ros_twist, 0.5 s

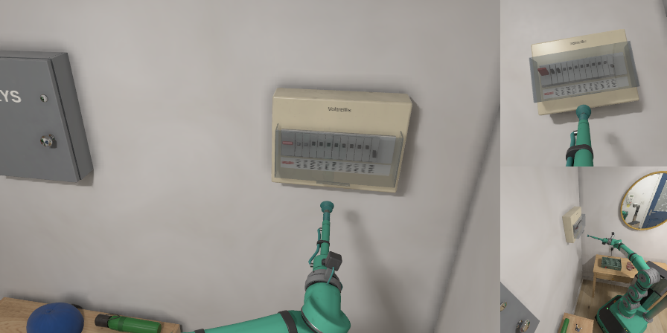R 169 -579 1308, 70 -69 20, -70 -71 1, 40. Camera -404 16 1850, 74 -48 -47, -56 -83 -1

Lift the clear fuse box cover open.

twist: {linear: {x: -0.010, y: -0.022, z: 0.009}, angular: {x: -0.04, y: -0.07, z: -0.01}}
gripper: {position: 0.040}
